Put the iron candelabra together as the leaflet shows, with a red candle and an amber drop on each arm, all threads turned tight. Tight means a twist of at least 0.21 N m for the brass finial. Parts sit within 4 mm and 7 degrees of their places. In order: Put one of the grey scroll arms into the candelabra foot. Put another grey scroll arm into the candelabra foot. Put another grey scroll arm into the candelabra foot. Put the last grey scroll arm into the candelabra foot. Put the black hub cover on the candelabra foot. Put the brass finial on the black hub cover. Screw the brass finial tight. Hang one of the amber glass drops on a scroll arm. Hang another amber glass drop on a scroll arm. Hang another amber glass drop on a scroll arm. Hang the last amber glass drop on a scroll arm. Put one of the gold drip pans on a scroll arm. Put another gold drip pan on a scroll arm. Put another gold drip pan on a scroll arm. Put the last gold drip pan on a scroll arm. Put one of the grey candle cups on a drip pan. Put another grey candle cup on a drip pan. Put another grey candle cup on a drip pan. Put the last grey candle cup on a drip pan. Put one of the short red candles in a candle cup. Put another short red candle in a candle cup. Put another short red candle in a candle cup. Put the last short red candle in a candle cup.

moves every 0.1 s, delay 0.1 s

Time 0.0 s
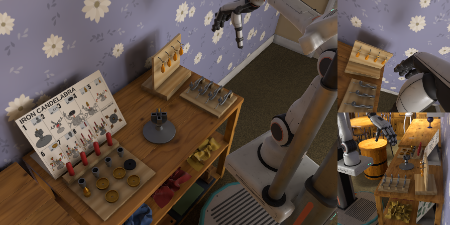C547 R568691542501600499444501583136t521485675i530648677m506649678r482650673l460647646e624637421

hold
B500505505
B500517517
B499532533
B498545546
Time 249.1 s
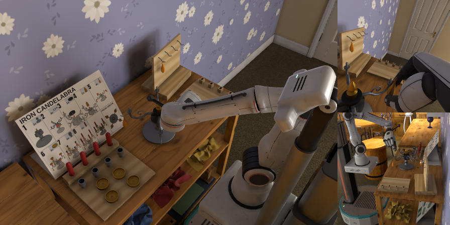C547 R516743473488590541565476572005t522548676i522585678m509564590r486560580l469560573e603658407

R491525452500509498500
R488527454500510498500
R486528458500510498500
R483528464500509498500
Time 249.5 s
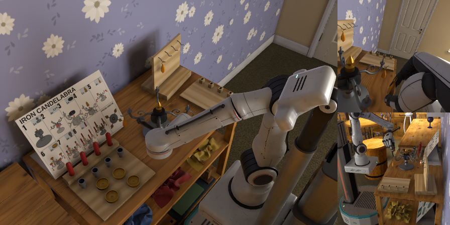C547 R513752456495589545573473563005t522548676i522585678m509564590r486560580l469560573e586656409

R481525471500509498500
R477522479500509498500
R473520487500508498500
R475516496500506499500
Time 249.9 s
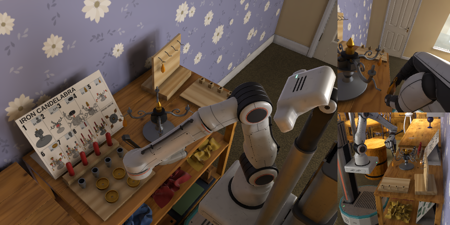C547 R503764442506588547581468549005t522548676i522585678m509564590r486560580l469560573e562660406

R481511503499504500500
R490505504
R497501501499500501500
hold
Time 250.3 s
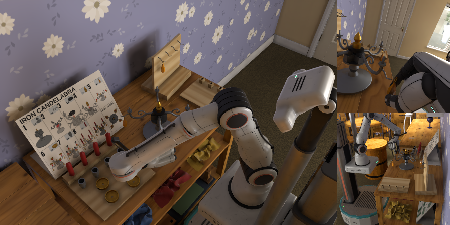C547 R497768443510588547583467545005t522548676i522585678m509564590r486560580l469560573e550665405

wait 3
R501500501
hold
R501500501
hold
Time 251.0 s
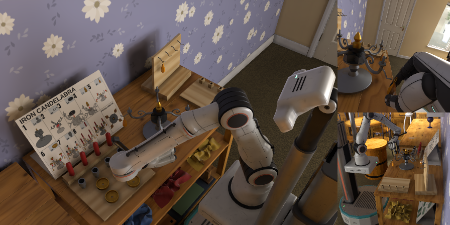C547 R497768443509588547583468545005t522548676i522585678m509564590r486560580l469560573e550665405

hold
R501500501
R501502503501499501500
R501503504502499502500
R501502505
R501502505
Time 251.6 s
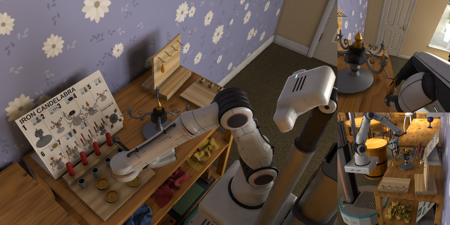C547 R496769443508588548583468546005t522548676i522585678m509564590r486560580l469560573e550665405

R500502505
R500502505
R501501505
R501502505
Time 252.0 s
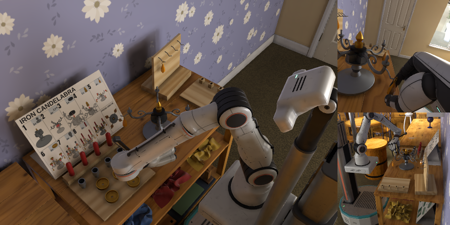C547 R496771446507587548583468545005t522548676i522585678m509564590r486560580l469560573e549665405

R500502505
R500502505
R501501504
R501502504
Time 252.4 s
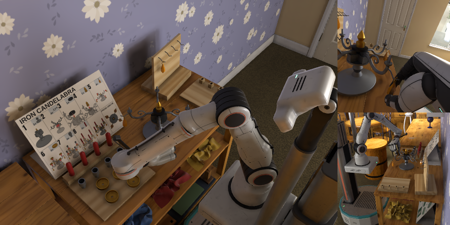C547 R496772448507587548583468545005t522548676i522585678m509564590r486560580l469560573e549665406

R501502504
R501502503
hold
hold
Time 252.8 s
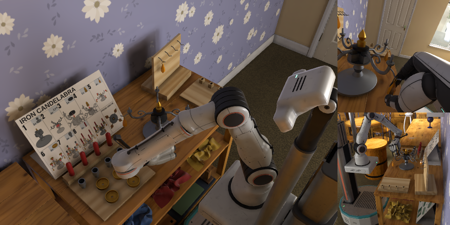C547 R496773449507587548583468545005t522548676i522585678m509564590r486560580l469560573e548666406

hold
Rt500505499i500496499
Rt500499500i500499500
Ri500501500
Rt500499500i500502500
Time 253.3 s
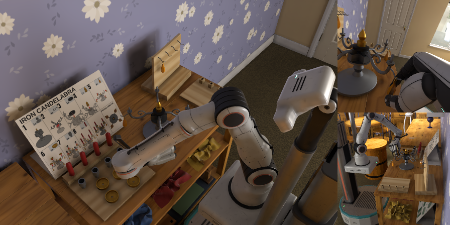C547 R496773449507587548583468545006t522547677i522585678m509564590r486560580l469560573e548666406

Rt500498500i499503500
Rt500497500i499503500
Rt500496500i499504500m500498504r500500504l501497503
Rt500497500m500499505r500498505l500498504
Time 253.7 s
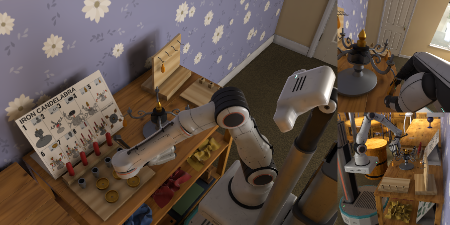C547 R496773449507587548583468545011t521544677i522588678m509564590r486560580l469560573e548666406

Ri500502500m500498510r500496506l501497508
Ri500501500m500500507r500498508l500499505
R500495498t500495500i500504500m500500504
R500486493m500500503r500501505l501500502
